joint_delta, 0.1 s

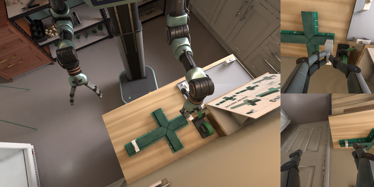R joints -27 17 134 8 -69 -86, 408 -274 245, 60 1 -80, -12 99 -8, 126, tips 0 -75 146, 12 74 147, -12 74 147. L joints 22 0 83 1 -94 -73, 574 232 199, 18 -2 -98, -29 96 -7, 3, tips 0 12 145, 12 -10 147, -12 -8 146. Torso joints 917. Base. Camera 713 12 943, -37 0 -93, 17 98 -7

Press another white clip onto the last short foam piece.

Ri500500500m500500500 L504474411475590501497t500470481i500525486m500522488 B500500500
